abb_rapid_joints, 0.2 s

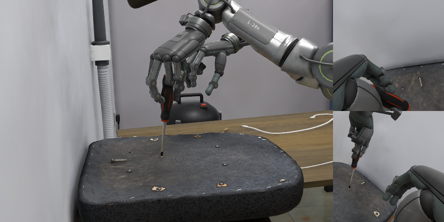R joints 48 12 81 48 -67 -18, 829 -82 374, 27 41 -87, 70 54 47, 44, tips 18 24 148, 28 86 149, 8 86 149, -12 48 79, -26 47 71. L joints 69 3 56 -24 -98 53, 883 177 402, 8 4 -100, -70 -71 -9, 28, tips 17 -33 148, 29 -77 149, 8 -81 149, -12 -51 67, -26 -50 60. Torso joints 480. Camera 677 1450 672, 16 -96 -23, -99 -15 -4
T_ROB_R: MoveAbsJ [47.8,12.0,80.8,48.0,-67.4,-18.0], vmax, fine, tool0;
T_ROB_R: g_MoveTo 44.2;
T_ROB_R: Set_thumb [18.0,24.5,147.8];
T_ROB_R: Set_index [28.3,86.5,148.7];
T_ROB_R: Set_middle [7.6,86.4,149.1];
T_ROB_R: Set_ring [-11.6,48.1,78.6];
T_ROB_R: Set_little [-25.6,46.6,71.1];
T_ROB_L: MoveAbsJ [69.2,3.1,56.4,-23.7,-97.7,53.2], vmax, fine, tool0;
T_ROB_L: g_MoveTo 28.1;
T_ROB_L: Set_thumb [16.6,-33.0,147.8];
T_ROB_L: Set_index [28.9,-77.0,149.1];
T_ROB_L: Set_middle [7.5,-80.9,149.1];
T_ROB_L: Set_ring [-12.0,-50.6,67.2];
T_ROB_L: Set_little [-26.0,-49.5,60.4];
Set_torso [480.1];

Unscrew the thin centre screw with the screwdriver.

T_ROB_R: g_MoveTo 44.3;
T_ROB_R: Set_thumb [17.9,24.3,147.8];
T_ROB_R: Set_middle [7.6,87.1,148.4];
T_ROB_R: Set_ring [-11.6,48.2,77.8];
T_ROB_R: Set_little [-25.4,46.6,71.2];
T_ROB_L: MoveAbsJ [65.6,8.1,63.4,-6.1,-88.9,27.7], vmax, fine, tool0;
T_ROB_L: g_MoveTo 35.7;
T_ROB_L: Set_thumb [17.6,-30.0,147.8];
T_ROB_L: Set_index [28.0,-82.7,149.2];
T_ROB_L: Set_middle [7.5,-81.9,149.1];
T_ROB_L: Set_ring [-12.0,-46.6,73.2];
T_ROB_L: Set_little [-25.0,-47.5,67.5];
